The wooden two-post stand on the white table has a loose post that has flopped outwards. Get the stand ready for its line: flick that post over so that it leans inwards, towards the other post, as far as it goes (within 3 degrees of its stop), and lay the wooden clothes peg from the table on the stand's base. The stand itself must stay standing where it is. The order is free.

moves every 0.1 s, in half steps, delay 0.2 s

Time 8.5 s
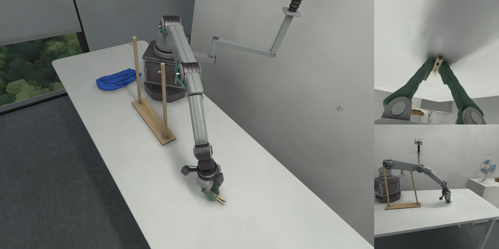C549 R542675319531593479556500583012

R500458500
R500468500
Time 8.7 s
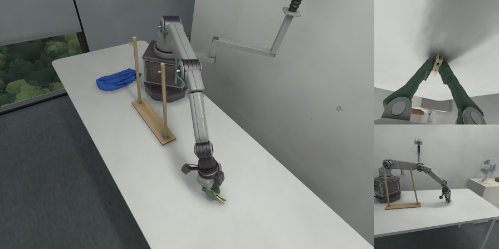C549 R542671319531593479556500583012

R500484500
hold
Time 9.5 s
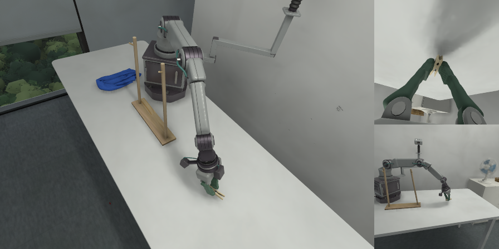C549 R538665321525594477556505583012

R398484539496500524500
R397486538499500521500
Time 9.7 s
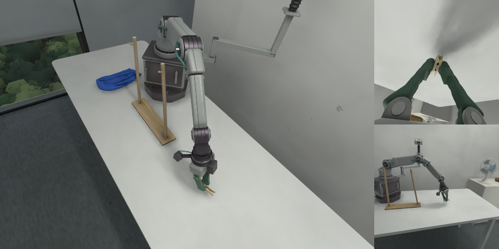C549 R529664324515596475555513582012

R395488537501498517500
R397488538501498513500
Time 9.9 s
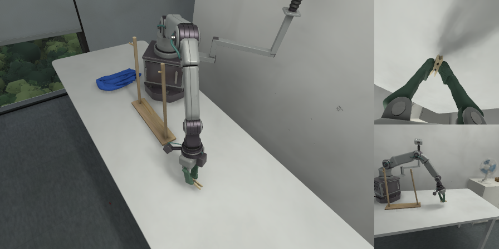C549 R518662329508596474554518582012

R400486540502498511500
R401484546502500511500
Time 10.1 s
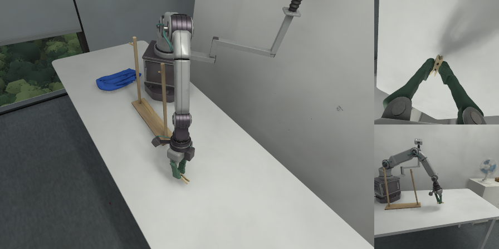C549 R507661333503596474552521583012

R405482548502500508500
R409480556503498507500
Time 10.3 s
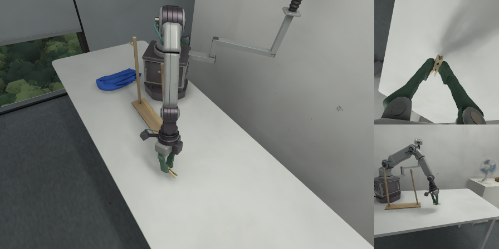C549 R496659337500597474551522583012

R414478563503498507500
R421478570503498507500
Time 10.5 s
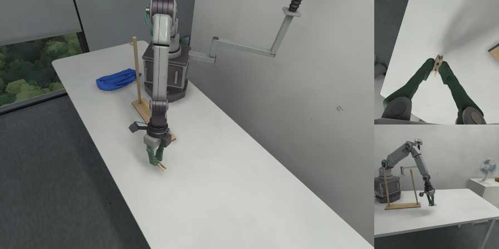C549 R486657343497597475550523583012

R428478577504498505500
R441484588503500502500
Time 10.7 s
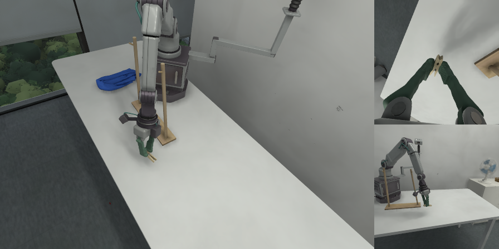C549 R477655350495597475549524584012

R458492594503502499500
R484506599501504491500
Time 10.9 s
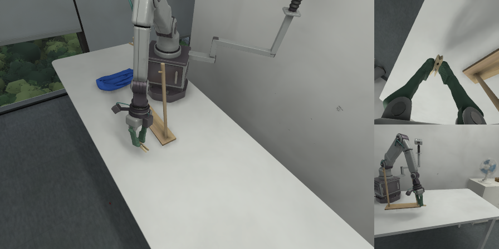C549 R470653359494597476548524585012

R510522595499508483500
R535538585499510476500
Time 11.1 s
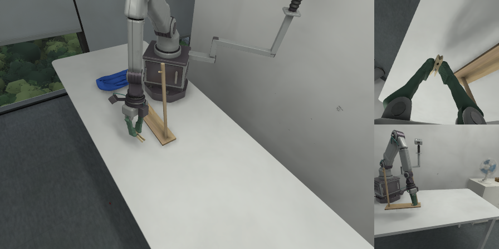C549 R466652370495597477549523584012

R554548575501510469500
R561554564500510467500
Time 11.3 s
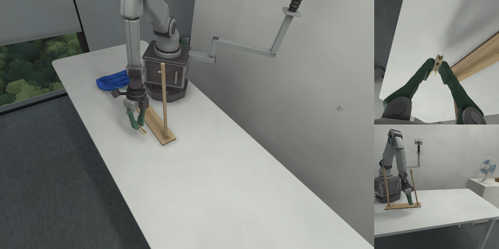C549 R469655380502597476553520582012

R559554552502510468500
R546546535503508473500
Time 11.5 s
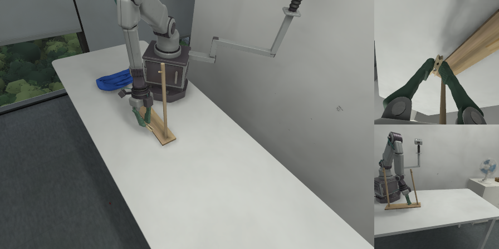C549 R475660387512596475558513580012

R532534521502504482500
R518526512502502489500
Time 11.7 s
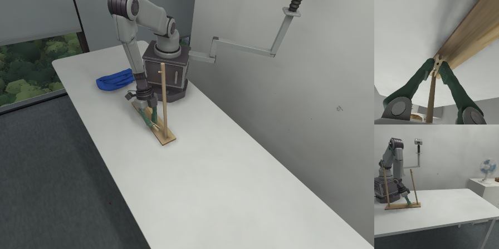C549 R481666392522594475562506578012

R508520505
R503512502501500498500
